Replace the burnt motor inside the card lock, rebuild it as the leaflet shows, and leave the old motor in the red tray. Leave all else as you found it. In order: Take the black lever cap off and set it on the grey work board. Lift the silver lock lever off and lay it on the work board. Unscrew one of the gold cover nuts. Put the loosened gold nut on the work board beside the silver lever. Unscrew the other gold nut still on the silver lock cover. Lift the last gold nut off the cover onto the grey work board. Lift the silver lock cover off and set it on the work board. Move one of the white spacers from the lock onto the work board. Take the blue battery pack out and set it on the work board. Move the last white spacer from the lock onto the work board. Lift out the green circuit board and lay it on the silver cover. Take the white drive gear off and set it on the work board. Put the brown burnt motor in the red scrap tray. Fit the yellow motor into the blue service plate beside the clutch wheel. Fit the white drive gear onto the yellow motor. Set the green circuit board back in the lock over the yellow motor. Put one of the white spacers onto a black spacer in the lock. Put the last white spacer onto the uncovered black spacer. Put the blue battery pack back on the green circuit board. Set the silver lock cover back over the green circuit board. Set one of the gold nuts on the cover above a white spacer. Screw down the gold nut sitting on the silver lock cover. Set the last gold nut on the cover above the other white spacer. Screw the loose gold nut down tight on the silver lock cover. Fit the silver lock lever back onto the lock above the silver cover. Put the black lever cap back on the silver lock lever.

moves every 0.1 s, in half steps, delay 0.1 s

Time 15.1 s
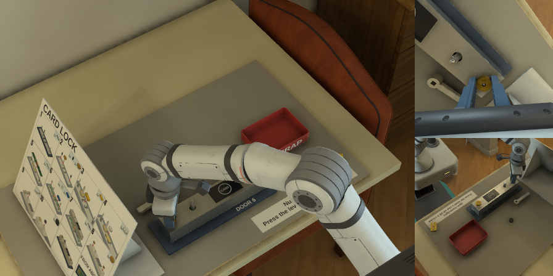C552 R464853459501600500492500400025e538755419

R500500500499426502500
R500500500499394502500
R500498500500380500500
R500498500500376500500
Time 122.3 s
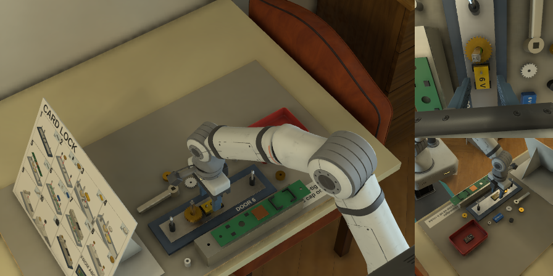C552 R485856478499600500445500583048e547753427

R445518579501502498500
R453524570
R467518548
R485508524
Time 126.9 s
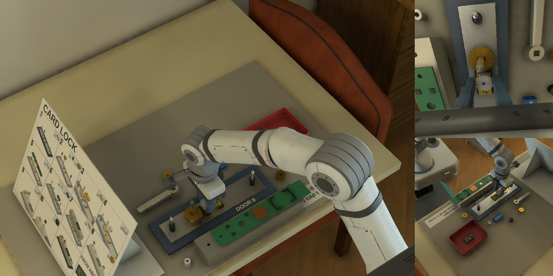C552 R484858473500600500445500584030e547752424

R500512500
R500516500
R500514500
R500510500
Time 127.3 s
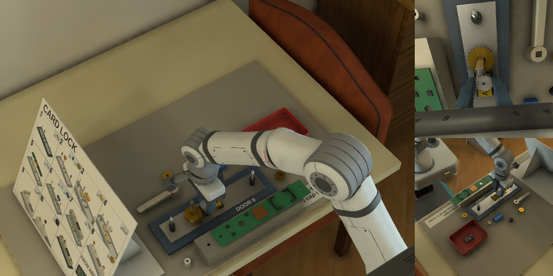C552 R484860473500600500445500584030e546752425

hold
hold
R500500500500500500518
hold
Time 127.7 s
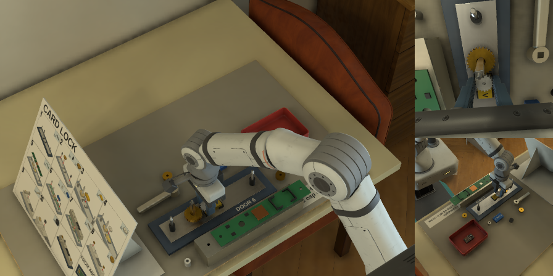C552 R484861473500600500445500584030e546753425

hold
hold
hold
hold
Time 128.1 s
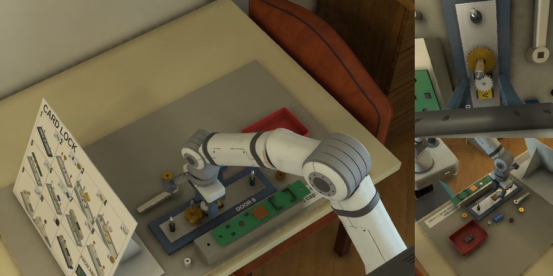C552 R484861473500600500445500584048e546753425

hold
R504484498
R511468498500500500516
R536458492
R561458486
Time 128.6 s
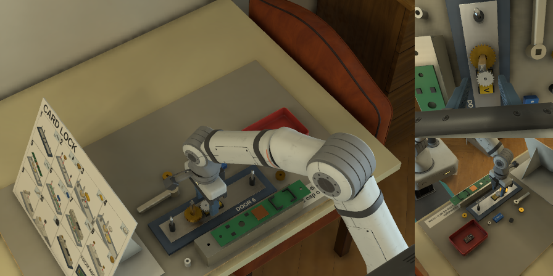C552 R486857473500600500445500584053e548751424

R583464481
R596476480
R599486478
R597488478
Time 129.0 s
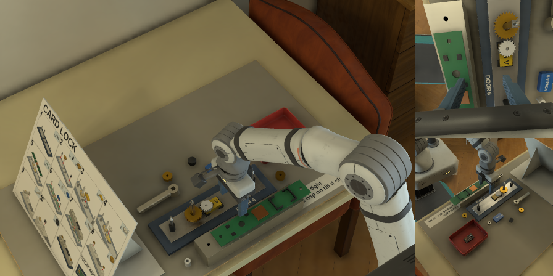C552 R506850468500600500445500584064e564742415

R576490482500498500500
R552494488
R525498494
hold
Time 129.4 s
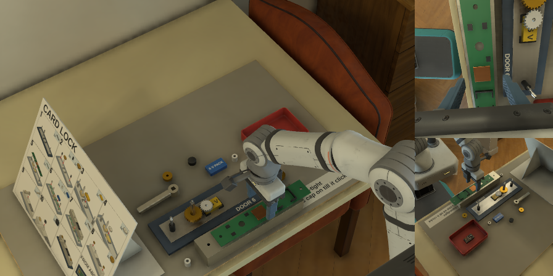C552 R518849466499600501445499583064e572739409

R500500500
hold
R500502500
R500514500
R500526500
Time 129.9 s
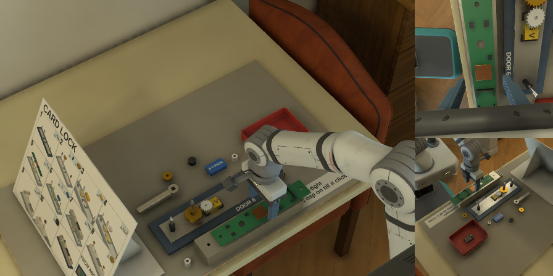C552 R518850466500600500445500583064e572739410

R502530501
R502528501
R500518500
R500510500
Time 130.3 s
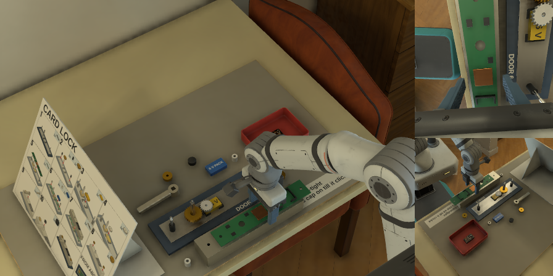C552 R518856466500600500445500583064e569740412

hold
hold
R500500500500500500474
hold
hold
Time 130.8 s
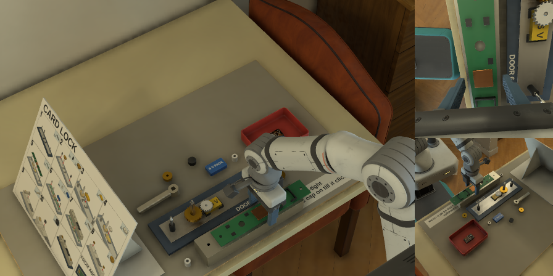C552 R518856466500600500445500583063e569740413

hold
hold
hold
R500498500500500500492
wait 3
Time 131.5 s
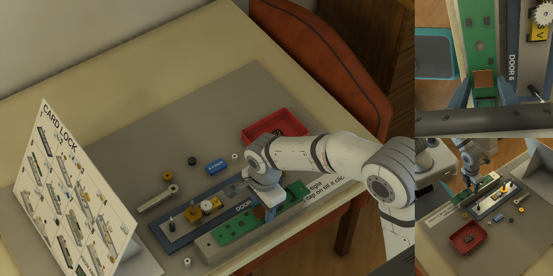C552 R518856466500600500445500583045e569740413

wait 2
R500484500
R494466501
R479448508
R457444515
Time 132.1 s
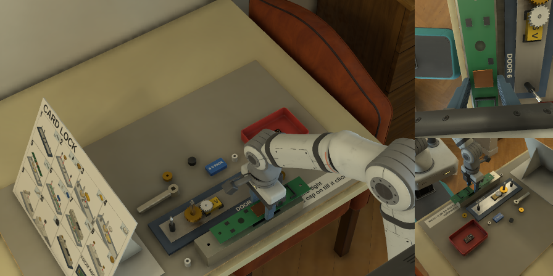C552 R517851466500600500445500583045e570740411

R430454524
R411470531
R405486534
R410496533
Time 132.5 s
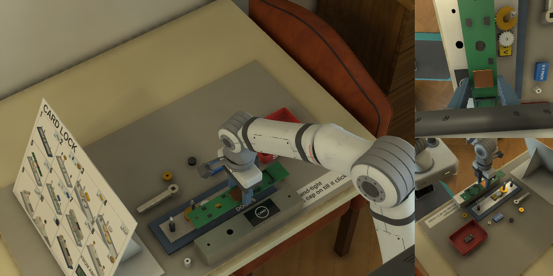C552 R502843472500600500445500583045e565742414

R432504525
R456510517
R481508507
hold
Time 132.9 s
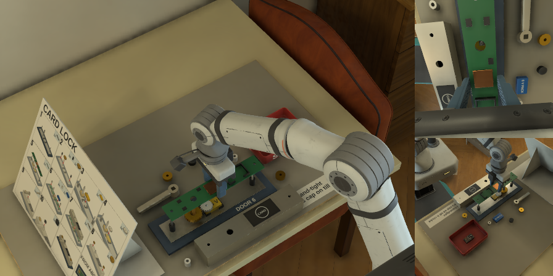C552 R489844476500600500445500583045e555747421

hold
hold
R500502500
R500508500
R500520500
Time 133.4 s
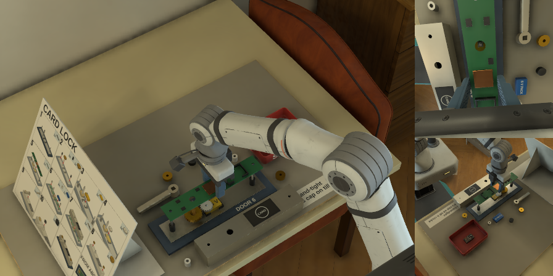C552 R489844476500600500445500583045e554748421

R500530500
R500534500
R500532500
R501524498
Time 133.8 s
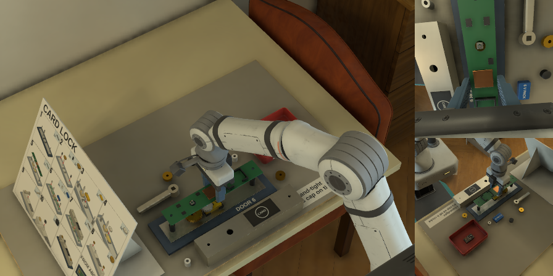C552 R489850476500600500445500583045e552749423

R501514498
R500504500
hold
hold
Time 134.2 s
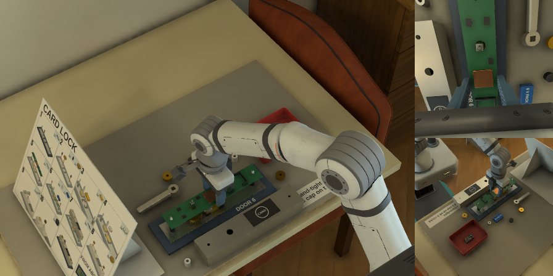C552 R489853476500600500445500583045e551749424

R498502499
R499502497
hold
R502500501
hold
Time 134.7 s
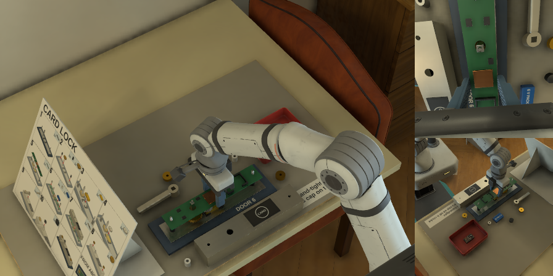C552 R489854476500600500445500583045e551750424

hold
hold
R500506500
R500514500
R500522500
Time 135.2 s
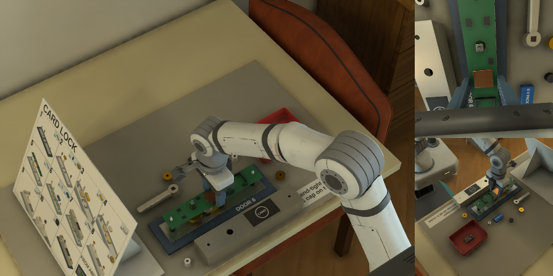C552 R489855476500600500445500583045e551750424

R500522500
R500518500
R500510500
R500504500
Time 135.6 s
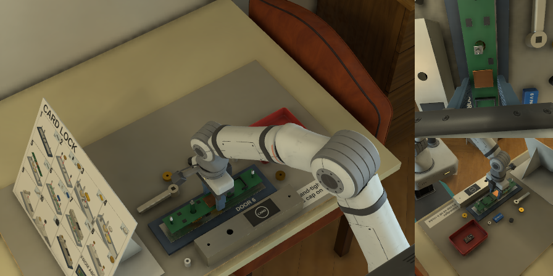C552 R489858476500600500445500583045e550751425

hold
hold
R500500500500500500519
hold
hold
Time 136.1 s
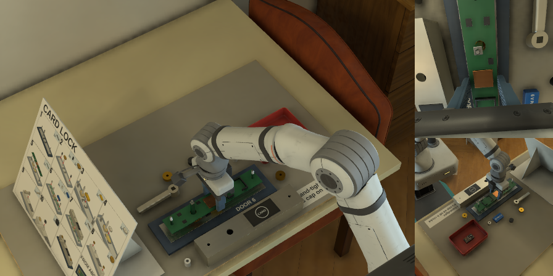C552 R489859476500600500445500583046e549751425

hold
hold
hold
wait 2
R501484498
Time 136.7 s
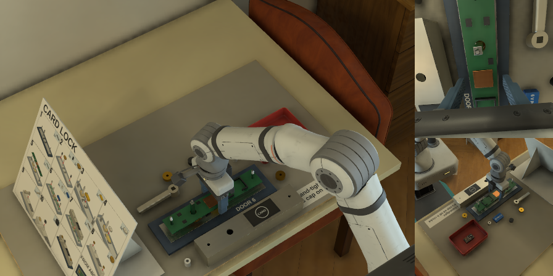C552 R489859476500600500445500583064e549751425

R500466496
R494446484
R485436467500500500468
R476438445
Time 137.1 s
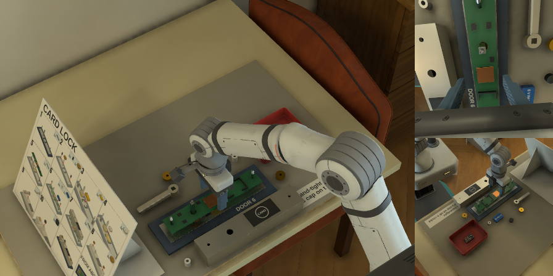C552 R487849473500600500445500583064e552748421

R472452425
R466476415
R465498414
R466526419500502500500
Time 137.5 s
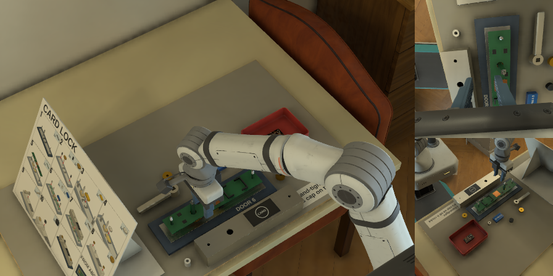C552 R482843459500600501445499583033e554745414

R467548425
R470562431
R473566438
R481554452
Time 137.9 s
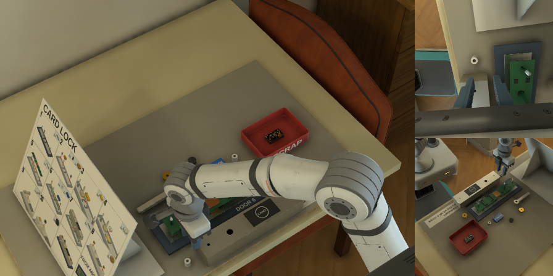C552 R475855442500600501445499584032e547747410

R489536469
R495516485
R499506494
hold
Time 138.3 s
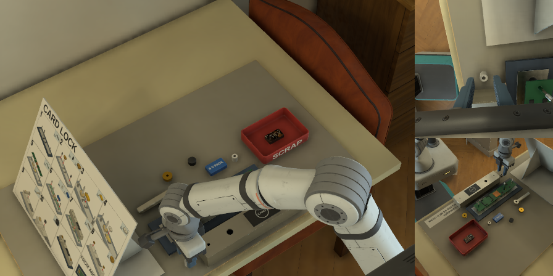C552 R473860437500600501445499584032e545748409

hold
R500512500
R500526500
R499532502
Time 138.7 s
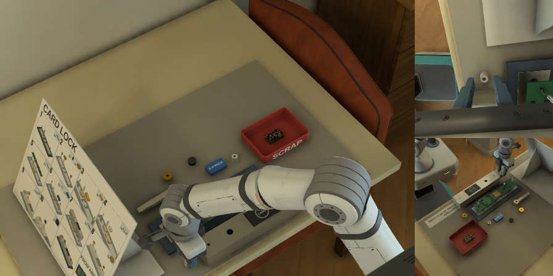C552 R473862437500600500445500584032e544749409

R499528502500500500477
R500518500
hold
R500502500
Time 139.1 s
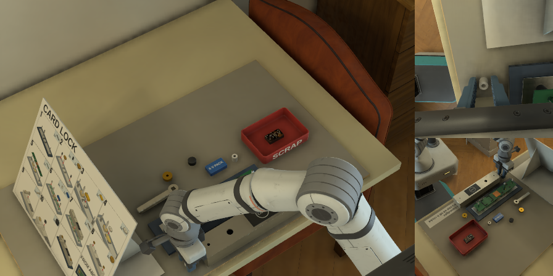C552 R473867437500600500445500584015e541751410

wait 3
R500500500500500500495
hold
hold
R500484500
R500464504
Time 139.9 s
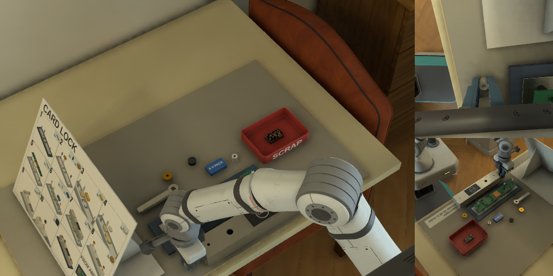C552 R473866438500600500445500584014e542750410

R493440519
R483430539
R474430559
R469440575
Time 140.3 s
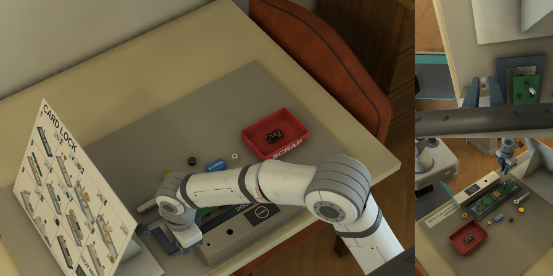C552 R471854443500600500445500584014e544749410

R468456577
R470474566
R479496544
R491510522
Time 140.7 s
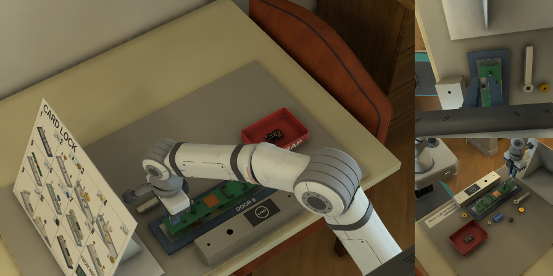C552 R464846458500600500445500584014e541752416

R497512508
hold
hold
hold
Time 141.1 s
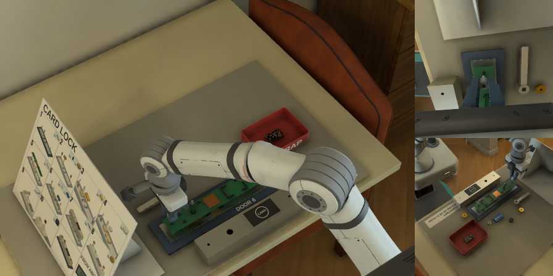C552 R463848459500600500445500584014e539754418

R500504500
R500508500
R500516500
R500522500
R500520500
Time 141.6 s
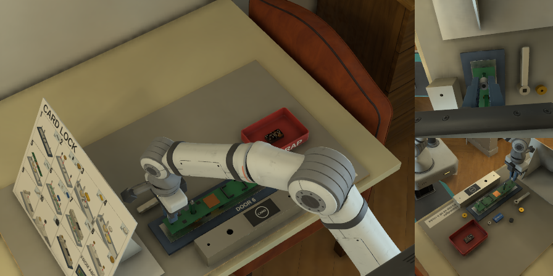C552 R463850459500600500445500584014e539754419

R500512500
R500504500
hold
hold
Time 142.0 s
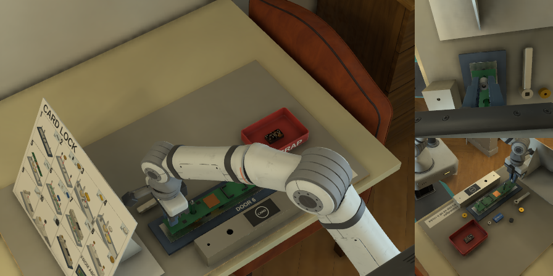C552 R463853459500600500445500584014e538755419

R500506500
R500512500
R500518500
R500520500
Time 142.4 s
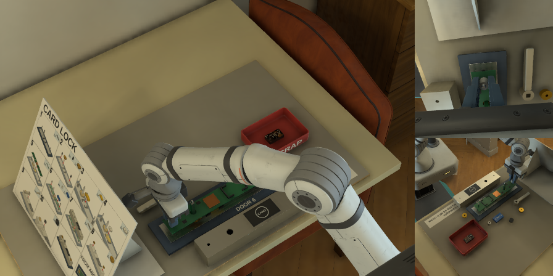C552 R463855459500600500445500584014e537756419

R500516500
R500510500
hold
hold
R500500500500500500518
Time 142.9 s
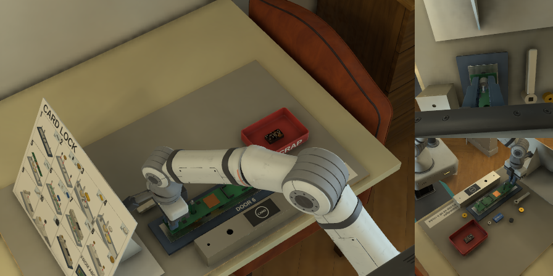C552 R463857459500600501445499584014e536756420

hold
hold
hold
hold
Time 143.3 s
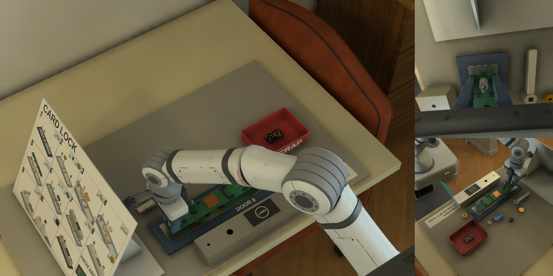C552 R463857459500600501445500584032e536756420

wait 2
R502480501
R504460505
R518440521
R531436541
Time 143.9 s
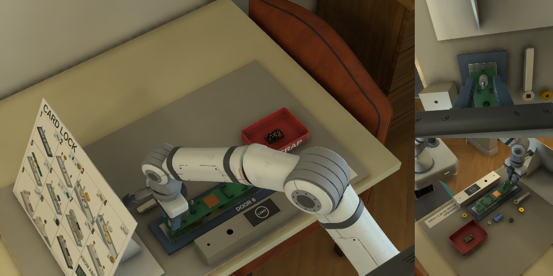C552 R464853460500600501445499584032e538755419

R545446564500498500500
R555468578
R562496585498498499500
R564516586498498499500
